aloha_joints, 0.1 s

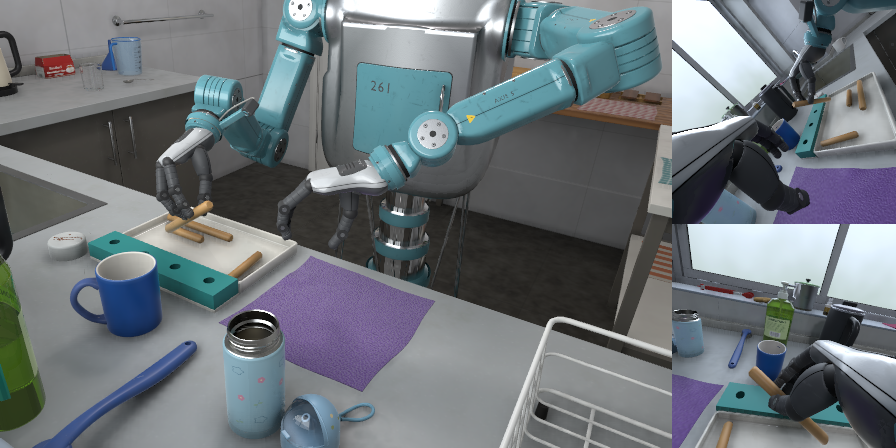R joints 23 12 -5 116 12 -76 46, 564 -209 115, 33 43 -84, 89 -43 13, 10, tips 15 34 124, 21 58 126, 4 59 125. L joints 102 27 -118 93 59 -8 38, 558 -3 115, 17 -29 -94, -51 79 -34, 60, tips 15 -9 125, 21 -85 125, 4 -84 125. Torso joints 299. Base. Camera 1188 282 479, -83 -33 -45, -38 92 4
[1.781, 0.474, -2.065, 1.616, 1.033, -0.148, 0.657, 0.63, 0.015, -0.009, 0.125, 0.021, -0.085, 0.125, 0.004, -0.084, 0.125, 0.402, 0.214, -0.087, 2.029, 0.201, -1.330, 0.799, 0.10, 0.015, 0.034, 0.124, 0.021, 0.058, 0.126, 0.004, 0.059, 0.125, 0.299, 0.000, 0.000, 0.000]

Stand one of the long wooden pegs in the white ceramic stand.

[1.783, 0.474, -2.063, 1.618, 1.032, -0.151, 0.658, 0.63, 0.015, -0.009, 0.125, 0.021, -0.084, 0.125, 0.004, -0.084, 0.125, 0.384, 0.183, -0.121, 2.015, 0.151, -1.127, 1.077, 0.00, 0.016, 0.047, 0.120, 0.020, 0.049, 0.122, 0.004, 0.055, 0.124, 0.298, 0.000, 0.000, 0.000]
